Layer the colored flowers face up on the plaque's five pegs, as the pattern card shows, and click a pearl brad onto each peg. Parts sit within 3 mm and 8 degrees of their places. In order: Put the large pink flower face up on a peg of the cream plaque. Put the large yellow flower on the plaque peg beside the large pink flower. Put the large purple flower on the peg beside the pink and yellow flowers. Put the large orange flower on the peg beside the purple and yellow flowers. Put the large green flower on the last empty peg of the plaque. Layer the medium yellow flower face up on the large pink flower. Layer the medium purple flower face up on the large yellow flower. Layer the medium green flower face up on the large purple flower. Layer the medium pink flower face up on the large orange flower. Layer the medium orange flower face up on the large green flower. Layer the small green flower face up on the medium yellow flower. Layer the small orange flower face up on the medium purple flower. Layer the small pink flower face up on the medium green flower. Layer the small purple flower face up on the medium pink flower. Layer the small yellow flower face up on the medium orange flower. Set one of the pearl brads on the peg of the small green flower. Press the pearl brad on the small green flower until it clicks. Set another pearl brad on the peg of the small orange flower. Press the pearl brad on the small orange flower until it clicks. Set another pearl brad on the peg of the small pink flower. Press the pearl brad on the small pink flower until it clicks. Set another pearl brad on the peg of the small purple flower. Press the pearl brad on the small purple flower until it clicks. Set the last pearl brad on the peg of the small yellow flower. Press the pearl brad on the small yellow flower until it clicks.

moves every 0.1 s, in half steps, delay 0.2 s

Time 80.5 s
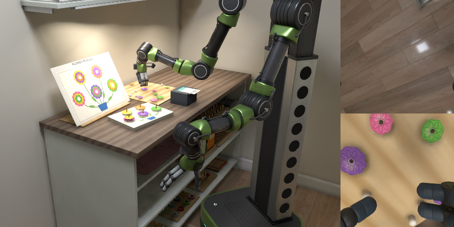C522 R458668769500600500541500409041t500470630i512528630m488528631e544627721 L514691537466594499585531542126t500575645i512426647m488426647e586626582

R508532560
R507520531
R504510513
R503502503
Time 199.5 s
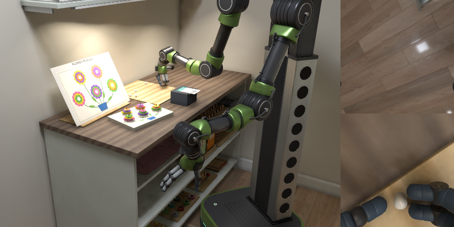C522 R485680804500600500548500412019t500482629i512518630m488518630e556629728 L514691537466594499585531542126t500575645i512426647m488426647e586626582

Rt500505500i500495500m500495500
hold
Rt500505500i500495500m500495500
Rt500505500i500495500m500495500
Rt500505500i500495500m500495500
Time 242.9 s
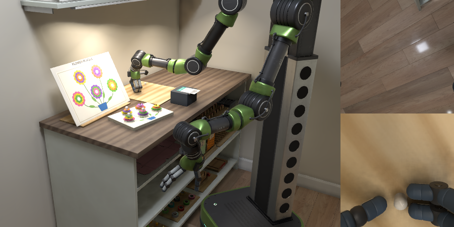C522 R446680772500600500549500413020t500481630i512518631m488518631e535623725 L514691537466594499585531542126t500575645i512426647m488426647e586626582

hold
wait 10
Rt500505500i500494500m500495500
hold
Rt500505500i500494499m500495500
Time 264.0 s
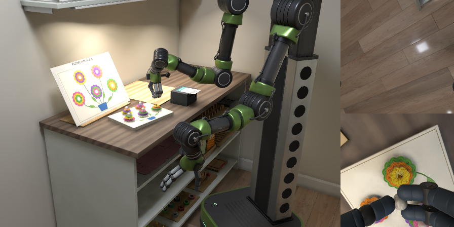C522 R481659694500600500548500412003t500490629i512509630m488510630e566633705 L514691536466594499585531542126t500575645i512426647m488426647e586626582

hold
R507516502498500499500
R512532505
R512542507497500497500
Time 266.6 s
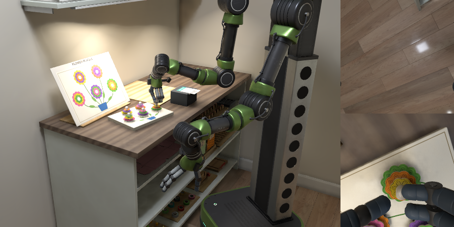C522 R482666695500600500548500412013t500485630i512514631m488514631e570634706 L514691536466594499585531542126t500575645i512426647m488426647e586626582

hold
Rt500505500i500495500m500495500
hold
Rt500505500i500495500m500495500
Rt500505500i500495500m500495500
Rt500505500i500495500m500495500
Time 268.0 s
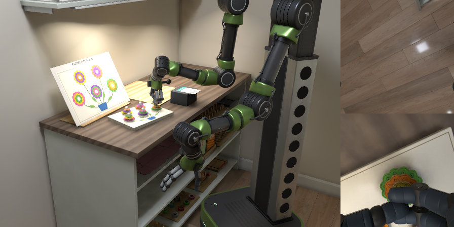C522 R482669695499600500548500412000t500502622i512500626m488500626e571634706 L514691536466594499585531542126t500575645i512426647m488426647e586626582

R507538504t500510492i500490495m500490495
R507538504t500514488i500486491m500486491
Rt500514490
R507516502
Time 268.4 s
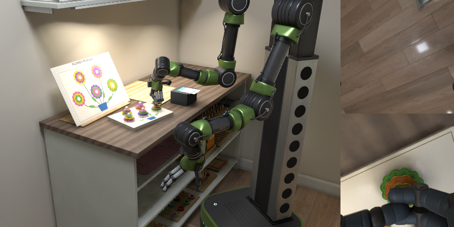C522 R482670695499600499548500412000t500503619i512499624m488500624e571634707 L514691536466594499585531542126t500575645i512426647m488426647e586625582

R504480499t500512493m500487495
R501464498i500488493
R501466498t500512492m500487493
Rt500499504i500499500m500498501
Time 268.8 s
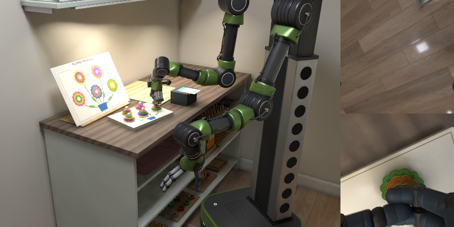C522 R482669695500600499548499412000t500504620i512498626m488499626e570634706 L514691536466594499585531542126t500575645i512426647m488426647e586626582

R504490501t500494507i500503503m500502503
Rt500491509i500506504m500505504
Ri500505502
hold
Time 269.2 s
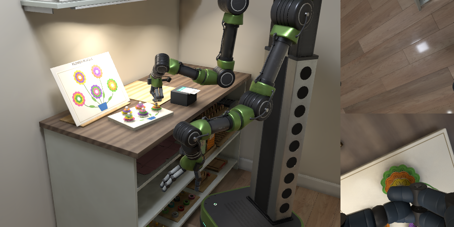C522 R482666695500600500548500412000t500503623i512500629m488500629e570634706 L514691536466594499585531542126t500575645i512426647m488426647e586626582

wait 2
Rt500491506i500504501m500504501
Ri500505501m500504502
Rt500485507i500511502m500510503
R499496502t500473507i500523503m500522503
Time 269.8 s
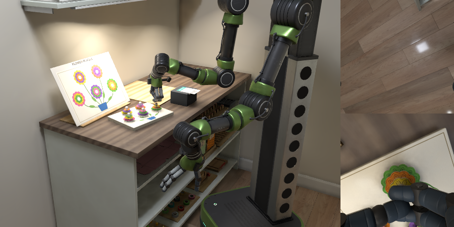C522 R482666695500600500548500412000t500503623i512500630m488501629e570634706 L514691536466594499585531542126t500575645i512426647m488426647e586626582

R496482501t500466506i500527502m500527502
R496464501t500471503i500525500m500526500
R489438499t500485500m500515499
R481416499
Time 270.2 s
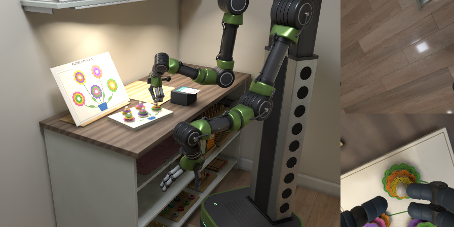C522 R481664695500600500548500412036t500473629i512525632m488525632e568634706 L514691536466594499585531542126t500575645i512426647m488426647e586626582

R468406496
R460406497t500500501
R457420495
R463438496m500499500
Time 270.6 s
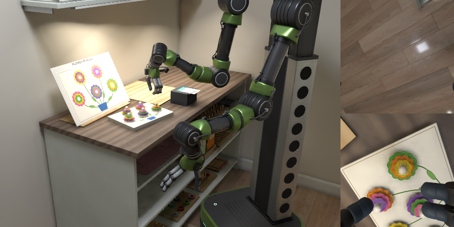C522 R477650694500600500548500412049t500467629i512532631m488533631e559632703 L514691536466594499585531542126t500575645i512426647m488426647e586626582

R477462498
hold
R498492501
hold
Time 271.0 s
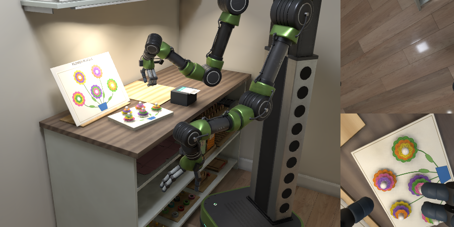C522 R472642694500600500548500412048t500467630i512533631m488532631e551630701 L514691536466594499585531542126t500575645i512426647m488426647e586626582

hold
hold
hold
hold
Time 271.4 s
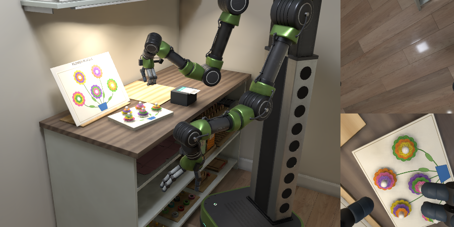C522 R472641694500600500548500412048t500467630i512533631m488532631e551630700 L514691536466594499585531542126t500575645i512426647m488426647e586626582

hold
hold
hold
hold
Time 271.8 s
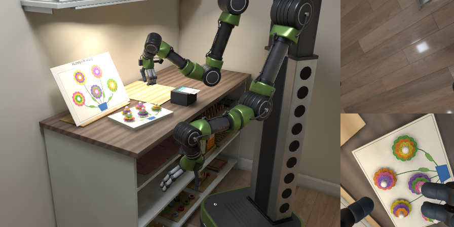C522 R472641694500600500548500412048t500467630i512533631m488532631e551630700 L514691536466594499585531542126t500575645i512426647m488426647e586626582

hold
hold
hold
hold
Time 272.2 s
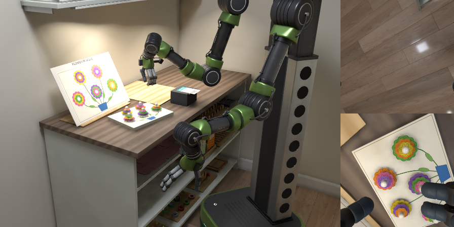C522 R472641694500600500548500412048t500467630i512533631m488532631e551630700 L514691536466594499585531542126t500575645i512426647m488426647e586626582

done
